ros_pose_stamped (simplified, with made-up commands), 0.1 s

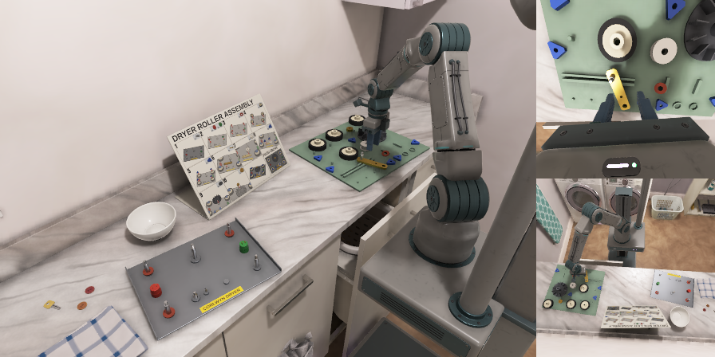R 470 -303 92, -1 0 -100, 7 -100 0, 41. Base. Camera -138 802 821, 60 -55 -59, -70 -72 -4
pose: {position: {x: 0.4702, y: -0.3033, z: 0.0919}, orientation: {x: 0.999, y: 0.035, z: -0.006, w: 0.002}}
gripper: {position: 0.0406}
base: {forward: 0.0000, left: 0.0000, turn_left: 0.000}

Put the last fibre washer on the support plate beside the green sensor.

pose: {position: {x: 0.4622, y: -0.3596, z: 0.0878}, orientation: {x: 1.000, y: -0.024, z: -0.005, w: 0.001}}
